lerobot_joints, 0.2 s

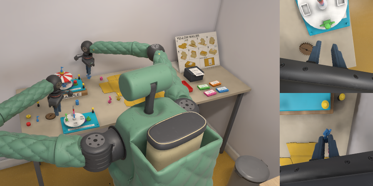R joints 99 25 -106 68 -78 82 -51, 981 -138 98, 0 0 -100, 100 4 0, 10. L joints 90 56 -87 123 91 -92 -63, 640 221 108, -1 0 -100, -75 66 0, 27. Torso joints 534. Camera -625 568 1155, 65 -49 -58, -56 -83 6
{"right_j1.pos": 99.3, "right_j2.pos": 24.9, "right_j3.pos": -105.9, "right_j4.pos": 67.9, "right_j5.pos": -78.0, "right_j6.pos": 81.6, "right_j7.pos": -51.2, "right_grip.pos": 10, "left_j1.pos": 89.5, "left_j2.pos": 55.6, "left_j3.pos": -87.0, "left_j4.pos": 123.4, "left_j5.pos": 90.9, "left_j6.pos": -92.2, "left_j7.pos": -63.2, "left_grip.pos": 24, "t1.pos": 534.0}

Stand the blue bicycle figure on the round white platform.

{"right_j1.pos": 101.9, "right_j2.pos": 28.3, "right_j3.pos": -106.7, "right_j4.pos": 78.4, "right_j5.pos": -77.0, "right_j6.pos": 80.2, "right_j7.pos": -32.2, "right_grip.pos": 0, "left_j1.pos": 88.5, "left_j2.pos": 58.7, "left_j3.pos": -87.5, "left_j4.pos": 119.9, "left_j5.pos": 89.3, "left_j6.pos": -91.0, "left_j7.pos": -62.4, "left_grip.pos": 34, "t1.pos": 537.3}
